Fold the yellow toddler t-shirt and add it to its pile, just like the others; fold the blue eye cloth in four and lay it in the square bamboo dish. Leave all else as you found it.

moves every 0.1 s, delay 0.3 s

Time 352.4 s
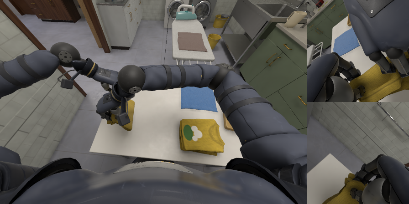C559 R461601291500600500400500496006t516539623i521560625m503560625r487556623l473557609e560569315 L459600321501600500400501492006t516460622i521438625m504439625r488445622l472443609e372557274 E500557

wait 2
R501498500 L500498500e501496501
R501493500e500494500 L500493500e500490501
R500485500e499486500 L500485500e500484501
R500478499e499480500 L500478500e500480501
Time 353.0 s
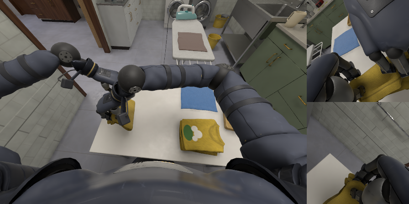C559 R461601291500600500400500496006t516539623i521560625m503560625r487556623l473557609e560569315 L459600321501600500400500492006t516460622i521438625m504439625r488445622l472443609e372557274 E500557

R500474499e499476500 L500474500e500478501
R500476499e499476500 L500476499e500478501
R500479500e500478500 L501479500e500478501
R500486500e501483499 L500486500e500480500
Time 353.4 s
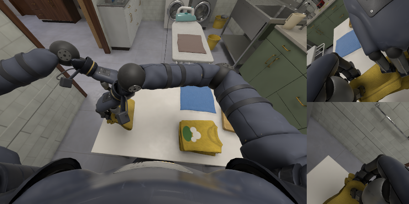C559 R461599291500600500400500496006t516539623i521560625m503560625r487556623l473557609e560570315 L459599321500600500400500492006t516460622i521438625m504439625r488445622l472443609e372557274 E500557

R501494500 L500493500
L500499500
hold
hold
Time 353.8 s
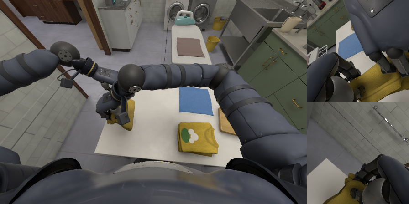C559 R461601291500600500400500496006t516539623i521560625m503560625r487556623l473557609e560570315 L459601321500600500400500492006t516460622i521438625m504439625r488445622l472443609e372557274 E500557

hold
hold
hold
B500500498
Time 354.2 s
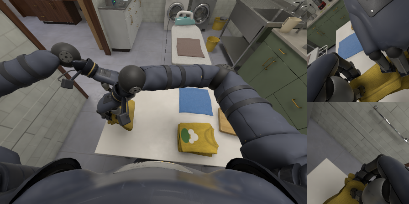C559 R461601291500600500400500496006t516539623i521560625m503560625r487556623l473557609e561569314 L459601321501600500400501492006t516460622i521438625m504439625r488445622l472443609e372556274 E500557

B500500494
B500500487
B500500479
B500500472
L502500500500500501500 B500500466
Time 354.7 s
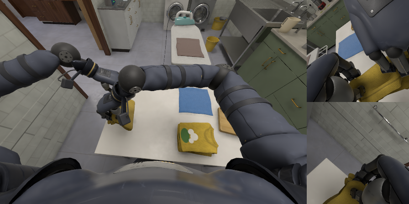C559 R461601291500600500400500496006t516539623i521560625m503560625r487556623l473557609e561569315 L459601321501600500400501492006t516460622i521438625m504439625r488445622l472443609e372556274 E500557

B500500460
B500500454
B500500448
Lt502477490 B500500443
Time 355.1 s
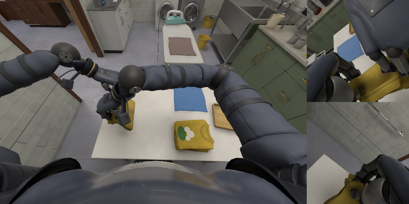C559 R461601291500600500400500496006t516539623i521560625m503560625r487556623l473557609e561569315 L459601321500600500400500492006t516460622i521438625m504439625r488445622l472443609e372556274 E500557

B500500438
Lm501508497 B500500434
R501500500l500499500 L501499500i500518494 B500500430
B500500426
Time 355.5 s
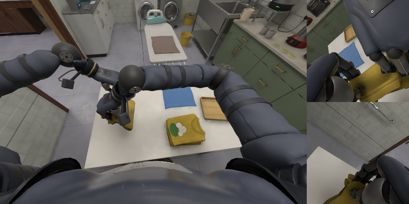C559 R461601291500600500400500496006t515539623i521560625m503560625r487556623l473557609e561569315 L459601321500600500400500492006t516460622i521438625m504439625r488445622l472443609e372556275 E500557

R501499500 L501500500t501477489m500509497r500501500 B500500423
L501500500i498519493l500501500 B500500420
B500500418
Lt500476489r500501500 B500500416
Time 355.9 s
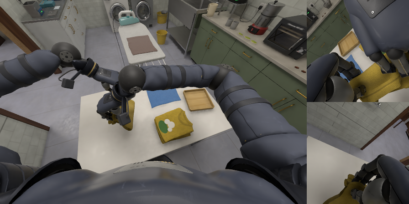C559 R461601291500600500400500496006t514539623i521560625m503560625r487556623l473556609e561569314 L459601321500600500400500492006t518460623i522438626m504439625r488445622l472443609e372556275 E500557

Rt505525488 B500500415
B500500414
B500500414
Lm501508497l501501500 B500500414
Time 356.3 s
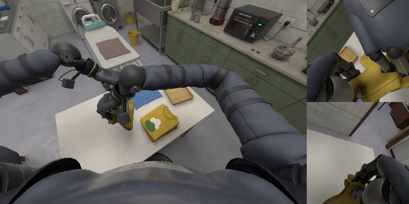C559 R461601291500600500400500496006t514539623i521560625m503560625r487556623l473556609e561569314 L459601321500600500400500492005t519460623i521438626m503440625r488446622l472444609e372556275 E500557

B500500416
B500500417
Lt499476489i499520493 B500500420
Lr500501500 B500500422
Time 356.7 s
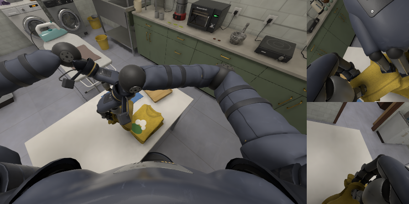C559 R461601291500600500400500496006t513539623i521560625m503560625r487556623l473556609e561569314 L459601321500600500400500492005t520459623i521438626m504441625r488446622l472444609e372556275 E500557

Rt505525489 Lm500508496 B500500426
Lt499475488l500501500 B500500429
Rm501490496 Li501521492m501508496 B500500434
R500500499i499484494 B500500438
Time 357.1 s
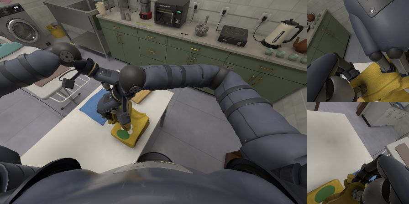C559 R461601291500600500400500496006t513539623i521560625m503560625r487556623l473556609e561569314 L459601321500600500400500492004t520459623i519438626m504441625r488447622l473445609e372556275 E500557

Rt506526488r500497499 B500500443
B500500448
B500500454
Rr501496499l500499500 B500500460
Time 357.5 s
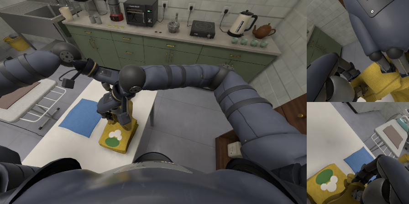C559 R461601291500600500400500496006t512539623i521559625m504560626r487557623l473556609e561569314 L459601321500600500400500492004t522459623i521438626m504442625r488447622l473446609e372556275 E500557

B500500467
L499500499 B500500473
B500500480
R499500499 B500500486
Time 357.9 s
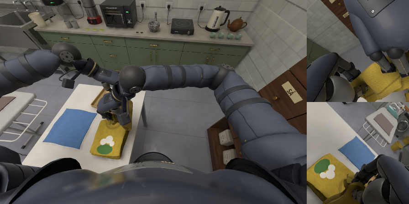C559 R461601291500600500400500496006t512539623i521559625m504560626r487557623l473555609e561569314 L459601321500600500400500492004t522459623i521438626m504442625r488447622l473446609e372556275 E500557

B500500493
L499499500 B504500498
B514500501
B528500501
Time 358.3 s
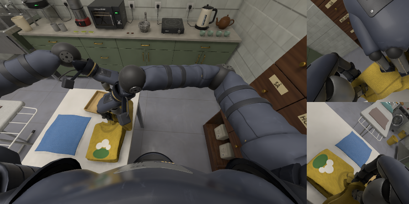C559 R461601291500600500400500496006t512539623i521559625m504560626r487556623l473555609e560569314 L459601321500600500400500492003t523459623i521438626m504442625r488447622l473446609e372556275 E500557

B541500501
B551500501
B558500501
B561500501
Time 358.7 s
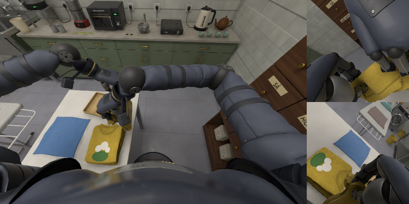C558 R461601292500600501400500496006t512539623i521559625m504560626r487556623l473555609e561570317 L459600322500600501400500492003t523459623i521438626m504442625r488447622l473446609e372556277 E500557

L500500499 B561500501
B556500501
B549500501
B538500500
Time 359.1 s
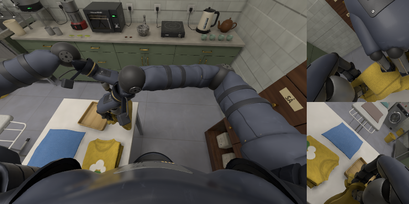C559 R461601291500600500400500496006t512539623i521559625m504560626r487556623l473555609e560569314 L459601321500600500400500492003t523459623i521438626m504442625r488447622l473446609e372556274 E500557

B525500500
B511500501
B503500504
R500498495 B499500509
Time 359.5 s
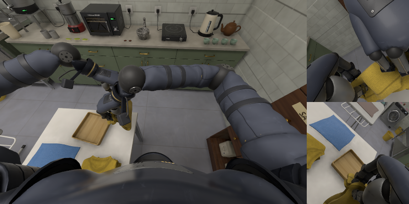C559 R461601291500600500400500496006t512539623i521559625m504560626r487556623l473555609e561569313 L459601321500600500400500492003t523459623i521438626m504442625r488447622l473446609e372556273 E500557

B499500517
B500500525
Lm500508497 B500500532
B500500539
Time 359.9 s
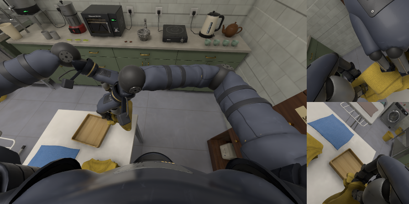C559 R461601291500600500400500496006t512539623i521559625m504560626r487556623l473555609e560570315 L459600321500600500400500492003t523459623i521438626m504442625r488447622l473446609e372556275 E500557

R499499498 L499499498 B500500546
Lr500501500 B500500553
R499500499 B500500558
B500500563
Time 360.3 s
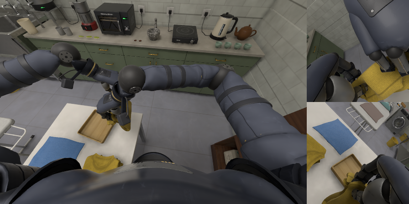C559 R461601291500600500400500496006t512539623i521559625m504560626r487556623l473555609e560569314 L459601321500600500400500492003t522459623i521438627m504442625r488447622l473446609e372556274 E500557

B500500568
R500500499500499500500 B500500572
B500500576
L499500499 B500500579
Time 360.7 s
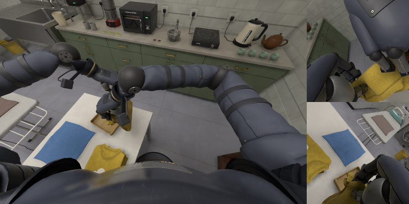C559 R461601291500600500400500496006t513539623i521559625m504560626r487556623l473555609e560569314 L458601321500600500400500492004t522459623i521438627m504442625r488448622l473446609e372556274 E500557

B500500582
B500500583
L500499499500499500500 B500500584
B500500585
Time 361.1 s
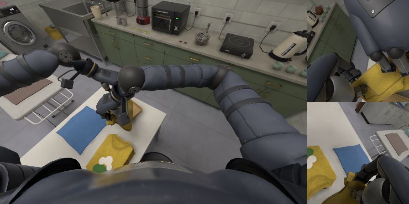C559 R461601291500600500400500495005t514539623i521559625m504560626r487556623l473555609e560569314 L458601321500600500400500492004t521459623i522438627m504442626r488448622l473446609e372556274 E500557

B500500585
B500500584
L501500500 B500500582
B500500580
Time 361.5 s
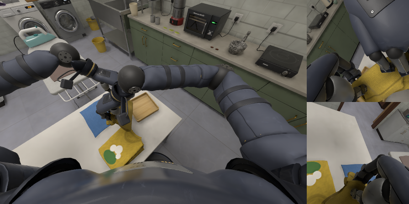C559 R461601291500600500400500495005t515539623i521559625m504559626r487555623l473555609e560569314 L458601321500600500400500492004t520459623i522438627m504442626r488448622l473446609e371556274 E500557

Rt503526488 B500500577
B500500574
Rm501490496 B500500569
B500500564
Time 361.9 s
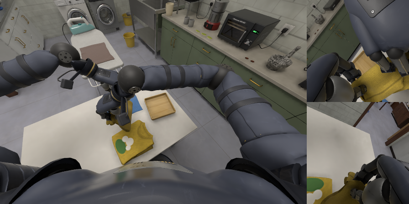C559 R461601291500600500400500495005t516539623i521559625m504559625r487555623l473555609e560569314 L458601321500600500400500492004t519459623i522438627m504441626r488448622l473446609e372556274 E500557

B500500559
B500500553
B500500547
B500500540
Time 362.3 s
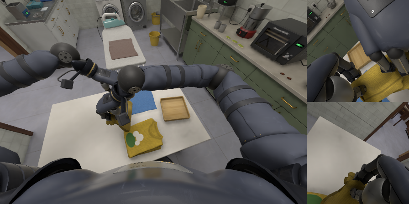C559 R461601291500600500400500495005t516539623i521559625m504559626r488555623l473555609e560569315 L458601321500600500400500492005t518459623i522438627m504441626r488448622l473446609e372556274 E500557

Ri499483494 B500500534
L502499501 B500500526
R502500501 B500500519
Rt502526488r500498499 L501500500500501500500 B500500511
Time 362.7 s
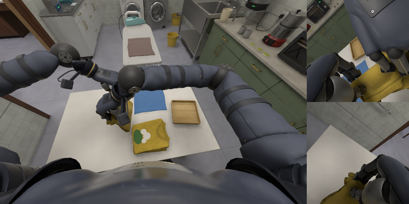C559 R461601291500600500400500495005t517539623i521559625m504559626r488554623l473555609e560569315 L458601321500600500400500492005t518459623i522438627m504441626r488448622l473446609e372556274 E500557

R502499500500501500500i499483493 L501500500
hold
hold
R500500500
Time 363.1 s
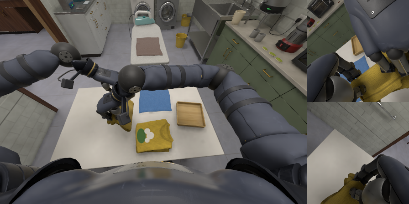C559 R461601291500600500400500495005t517540623i521560626m504558626r488554622l473555609e561569315 L459601321500600500400500492005t518459623i522438627m504441626r488448622l473446609e372556274 E500557

hold
hold
hold
hold
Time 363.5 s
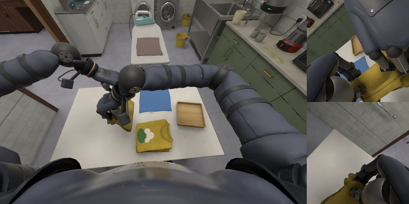C559 R461601291500600500400500496005t517539623i521559626m504558625r487554622l473555609e560569315 L459601321500600500400500493005t518459623i522438627m504441626r488448622l473446609e372556274 E500557

hold
hold
hold
hold
R502500497500500501500 L502500497500500501500
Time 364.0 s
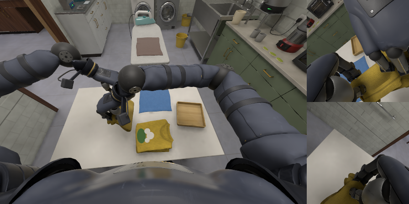C559 R461601291500600500400500496005t518539623i521559626m504558625r487554622l473555609e560569315 L459601321500600500400500493005t518459623i522438627m504441626r488448622l473446609e372556274 E500557

R504501494500500503500 L504501494500500503500
R506501491500500504500 L506502491500499504500
R507502489499500504500 L507502489500499505500
R508503488499499504500 L507503488500500506500
R509504488499499505500 L508504487499500506500
R510504487499499506500 L509505487499499507500
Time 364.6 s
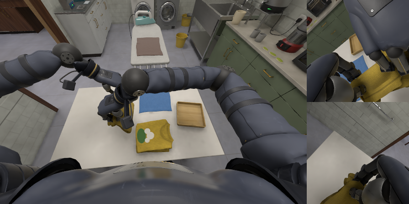C559 R462601289496600500400496496005t518540623i521559626m504558626r487554622l473555609e563571314 L460601319497600500400497492005t518459623i522438627m504441626r488448622l473446609e372556275 E500557

R510505487500500507500 L510505487499499508500
R511506487500500507500 L512506487500499508500
R512507487499499507500m500490496 L512507487500499508500
R512508488499499507500 L512508488499500508500
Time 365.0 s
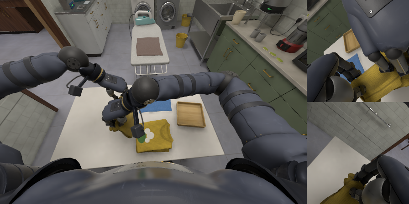C559 R466603284489599499401489495005t518540623i521560626m504559626r487554622l473555609e569576312 L463603313487599499401487492005t518459623i522439626m504441626r488448622l473446609e374555279 E500557

R512509490499499507500t501526488l500499500 L511509489499500509500t501474487
R512509491499499507500i499482493 L512509491500499509500
R513509492499500508500r500498499 L513510492500499509500
R513511492500500508500 L512511492499500508500
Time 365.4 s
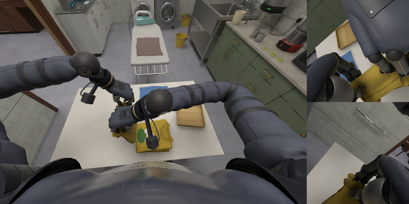C559 R470606278478598498403478494004t518540623i521560626m504558626r487554622l473555609e577583308 L467606308476597498403475491005t518460623i522439626m504441626r488448622l473446609e379554286 E500557

R513512493500499507500 L512511493499500508500e522498520
R512513494500499507500 L511512494500500508500e524497521
R511513494499500507500 L510512495500499508500l500501500
R510513495499500507500 L510512496500499507500
